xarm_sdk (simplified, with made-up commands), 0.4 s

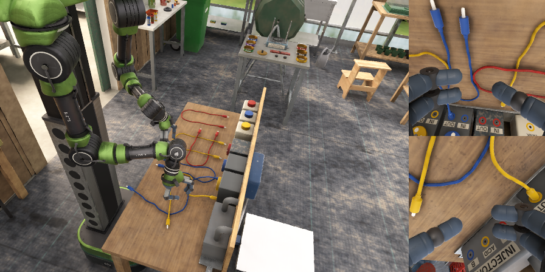R 459 -154 930, 40 3 -92, 63 72 30, 30, tips 0 -24 130, 12 23 130, -12 23 131. L 300 142 939, 34 -12 -93, 10 99 -10, 31, tips 0 25 129, 12 -23 130, -12 -23 130. Base. Camera 654 -804 1895, -14 73 -67, 96 26 8
right.set_servo_cartesian([459.4, -153.9, 929.6, 162.2, 15.5, 133.6])
right.set_gripper_position(204)
right.move_thumb(0.0, -24.0, 129.6)
right.move_index(11.5, 23.2, 130.3)
right.move_middle(-11.5, 23.4, 130.6)
left.set_servo_cartesian([300.1, 142.4, 939.4, -174.1, 20.4, 176.3])
left.set_gripper_position(208)
left.move_thumb(0.0, 24.6, 129.1)
left.move_index(11.5, -23.4, 130.5)
left.move_middle(-11.5, -23.4, 130.5)
base.move(0.0, 0.0, 0.0)

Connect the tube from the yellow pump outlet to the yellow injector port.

right.set_servo_cartesian([408.3, -216.5, 893.2, 160.9, 14.5, 103.8])
right.set_gripper_position(203)
right.move_thumb(0.0, -24.5, 129.5)
right.move_index(11.5, 23.2, 130.2)
right.move_middle(-11.5, 23.4, 130.5)
left.set_servo_cartesian([299.3, 142.3, 939.7, -174.2, 20.4, 176.2])
left.set_gripper_position(206)
left.move_thumb(0.0, 24.5, 129.0)
left.move_index(11.5, -23.2, 130.4)
left.move_middle(-11.5, -23.2, 130.4)
base.move(0.2, 0.0, 0.0)
